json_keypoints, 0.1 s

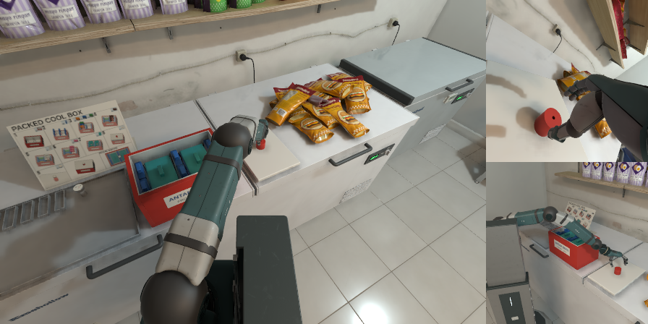R -149 -763 105, -8 -26 -96, -27 -92 28, 74, tips 15 2 124, 24 91 126, 6 91 125. Base. Head -90 48. Camera -60 94 865, 0 -67 -74, -100 0 0
{"arm": {"points": [-139.0, -731.2, 220.6, -136.0, -719.4, 92.2, -161.3, -806.3, 118.2], "thumb": [15.3, 2.1, 124.1], "index": [23.8, 91.3, 125.6], "middle": [6.3, 91.3, 125.3]}, "base": [0.0, 0.0, 0.000], "head": [-1.570, 0.839]}

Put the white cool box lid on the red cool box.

{"arm": {"points": [-140.4, -731.2, 212.4, -137.0, -719.3, 84.0, -162.2, -806.7, 110.1], "thumb": [15.5, 1.7, 124.0], "index": [23.8, 90.9, 126.0], "middle": [6.3, 92.1, 125.3]}, "base": [-0.1, 0.0, 0.000]}
